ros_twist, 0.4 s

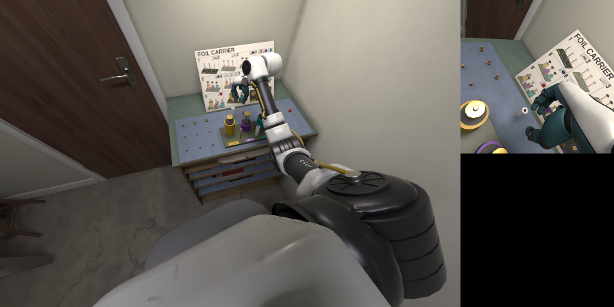R 589 -334 164, 0 1 -100, 94 34 0, 28, tips 15 25 125, 24 68 125, 6 68 126, -10 40 66, -21 40 59. Base. Camera 59 -33 672, 47 -22 -86, -42 -91 0

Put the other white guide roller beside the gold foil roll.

twist: {linear: {x: 0.099, y: 0.026, z: -0.130}, angular: {x: 0.00, y: 0.01, z: -0.54}}
gripper: {position: 0.028}
thumb: {thumb_x: 0.000, thumb_y: 0.000, thumb_z: 0.000}
index: {index_x: 0.000, index_y: 0.000, index_z: 0.000}
middle: {middle_x: 0.000, middle_y: 0.000, middle_z: 0.000}
ring: {ring_x: 0.000, ring_y: 0.000, ring_z: 0.000}
little: {little_x: 0.001, little_y: -0.002, little_z: 0.004}
cmd_vel: {linear: {x: 0.000, y: 0.000}, angular: {z: 0.000}}
